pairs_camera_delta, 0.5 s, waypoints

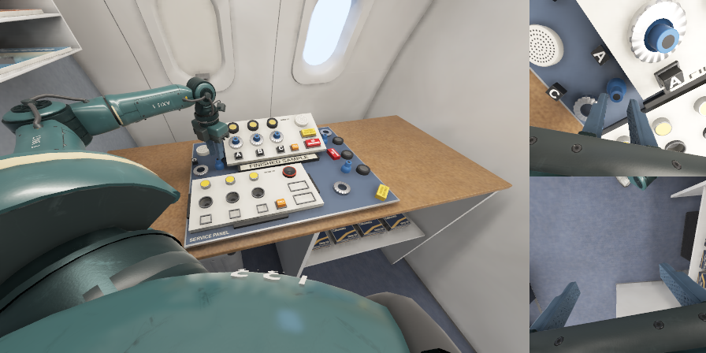R 482 308 76, 1 70 71, -37 -66 65, 110. L -170 -80 621, 1 71 70, 85 37 -38, 28. Base. Head 36 45. Camera 473, 0 -71 -71

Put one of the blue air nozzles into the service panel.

R: position x=+0 y=+0 z=+0 rotation rx=+0.1 ry=-0.5 rz=-0.4 | L: position x=-2 y=+0 z=+4 rotation rx=+0.2 ry=+0.0 rz=+0.2 | base forward=+0 left=+0 turn_left=+0.0
